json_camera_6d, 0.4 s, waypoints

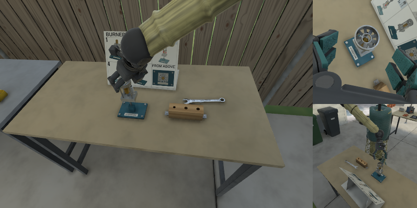R -114 -95 594, -30 20 93, 78 -51 36, 100. Base. Camera 626, -8 -64 -76
{"arm": {"position": [-0.114, -0.095, 0.594], "rotation": [-0.552, -0.834, 0.003, 0.778, -0.513, 0.361], "gripper": 0.100}, "base": [0.000, 0.000, 0.000]}

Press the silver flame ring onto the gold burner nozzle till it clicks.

{"arm": {"position": [-0.105, -0.122, 0.536], "rotation": [-0.553, -0.833, 0.007, 0.778, -0.514, 0.361], "gripper": 0.112}, "base": [0.000, 0.000, 0.000]}
